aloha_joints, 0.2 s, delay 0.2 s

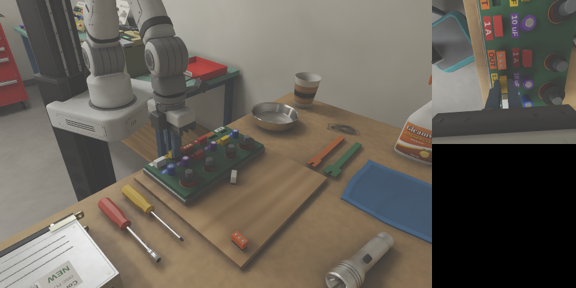R joints 32 22 116 0 43 -101, 449 -243 59, 0 0 -100, 93 -36 0, 11. Torso joints 500. Camera 743 -713 443, -30 77 -55, 92 38 2
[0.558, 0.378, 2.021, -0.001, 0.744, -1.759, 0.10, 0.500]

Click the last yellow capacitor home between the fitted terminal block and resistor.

[0.557, 0.421, 2.026, -0.003, 0.700, -1.757, 0.00, 0.499]
